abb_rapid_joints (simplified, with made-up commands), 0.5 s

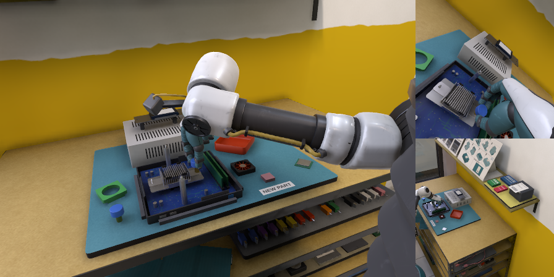R joints 1 9 101 -21 -80 53, 418 -358 69, -1 0 -100, 61 -79 -1, 18, tips 16 29 124, 24 62 125, 7 62 125, -10 41 58, -21 40 53. Torso joints 455. Base. Camera 234 118 356, 28 -86 -42, -96 -27 -7
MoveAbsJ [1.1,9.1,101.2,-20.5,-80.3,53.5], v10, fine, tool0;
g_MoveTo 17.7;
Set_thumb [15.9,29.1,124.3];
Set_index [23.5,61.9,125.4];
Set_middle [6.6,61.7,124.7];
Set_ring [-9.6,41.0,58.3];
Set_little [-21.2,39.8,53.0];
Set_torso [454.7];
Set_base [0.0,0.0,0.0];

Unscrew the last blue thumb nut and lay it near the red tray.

MoveAbsJ [-7.1,33.0,108.0,32.8,-61.1,0.1], v500, fine, tool0;
g_MoveTo 3.1;
Set_thumb [16.2,44.2,119.8];
Set_index [22.5,55.3,123.5];
Set_middle [6.3,56.0,122.4];
Set_ring [-10.2,41.8,56.6];
Set_little [-21.4,41.2,51.3];
Set_base [-0.1,0.0,0.0];
